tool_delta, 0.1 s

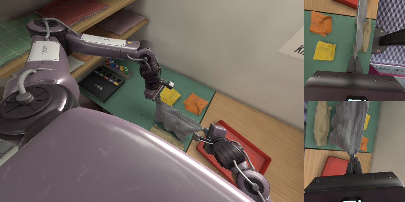R 258 571 172, 11 79 61, 24 -61 75, 2. L 33 568 335, 21 97 -13, -53 0 -85, 2. Base. Head 35 59. Camera 837, 0 86 51, 100 0 0

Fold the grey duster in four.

R502508513501500500498 L492487504501500498498 B500500500
